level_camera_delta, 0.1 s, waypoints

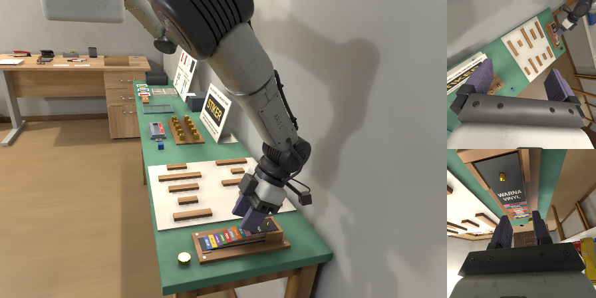R 72 407 526, -41 90 -13, 30 0 -95, 38. L -28 93 1048, 45 74 -50, -44 -30 -84, 94. Base. Camera 465, 3 42 91, 100 -6 0

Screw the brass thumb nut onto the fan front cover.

R457500479505500484500 L499501500500499500500 B500500500
